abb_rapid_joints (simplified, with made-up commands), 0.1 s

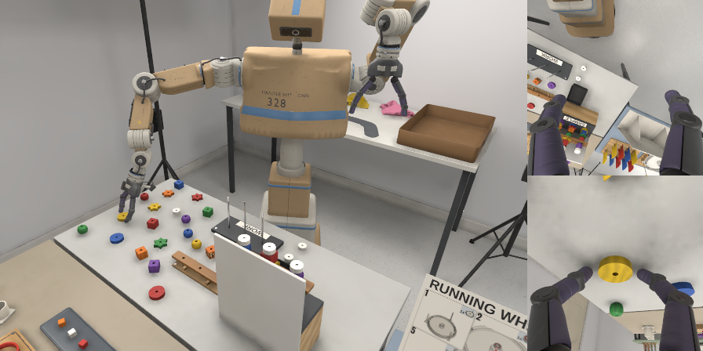R joints 78 71 -125 84 -30 -23 62, 352 -617 817, 28 -33 -90, 76 65 0, 58, tips 0 -38 146, 0 37 147. L joints 157 14 -137 87 -76 62 53, 376 249 1284, 3 0 -100, -1 100 0, 126, tips 0 75 146, 0 -74 147. Torso joints 575. Base. Camera 1410 29 1630, -87 -9 -49, -11 99 1
T_ROB_R: MoveAbsJ [77.6,70.9,-125.3,84.4,-30.4,-23.3,62.0], v10, fine, tool0;
T_ROB_R: g_MoveTo 58.1;
T_ROB_R: Set_thumb [0.0,-37.8,146.2];
T_ROB_R: Set_index [0.0,36.9,146.8];
T_ROB_L: MoveAbsJ [157.0,14.4,-136.9,86.9,-76.3,62.2,53.1], v10, fine, tool0;
T_ROB_L: g_MoveTo 126.1;
T_ROB_L: Set_thumb [0.0,74.6,146.0];
T_ROB_L: Set_index [0.0,-74.1,146.5];
Set_torso [575.0];
Set_base [0.0,0.0,0.0];

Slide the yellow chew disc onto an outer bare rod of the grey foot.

T_ROB_R: g_MoveTo 48.9;
T_ROB_R: Set_thumb [0.0,-33.8,146.2];
T_ROB_R: Set_index [0.0,32.9,146.8];
Set_base [0.2,0.0,0.0];
